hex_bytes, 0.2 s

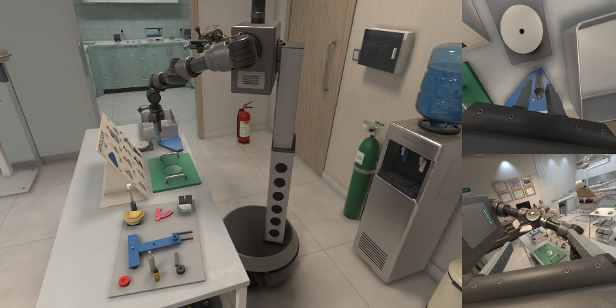R -203 235 1671, -20 7 -98, -98 2 20, 110. L -419 662 1468, 0 100 0, 15 0 99, 28. Base. Camera 749, 0 48 88, 100 0 0

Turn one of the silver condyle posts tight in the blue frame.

80080080080080080000080A7FD7FE7FD8052FEBFA800800800
